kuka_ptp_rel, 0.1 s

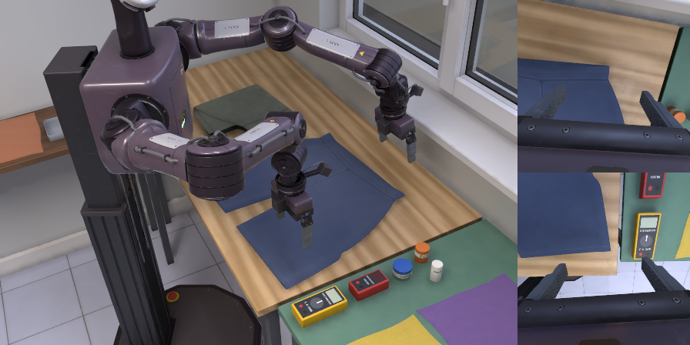R joints 113 46 -119 123 -71 6 -48, 396 -183 185, 0 0 -100, 53 -85 0, 110. L joints 98 2 -122 39 -71 20 -18, 680 132 185, 15 9 -98, 53 -85 0, 110. Torso joints 742. Base. Camera 440 -1193 1136, -9 79 -61, 100 5 -8

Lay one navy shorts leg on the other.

R: PTP_REL {A1 -0.32, A2 0.16, A3 -0.06, A4 -0.05, A5 0.08, A6 -0.36, A7 -0.20}
L: PTP_REL {A1 -0.25, A2 0.18, A3 0.25, A4 0.28, A5 0.14, A6 -0.45, A7 0.13}
SET_torso({t1 -8.7})
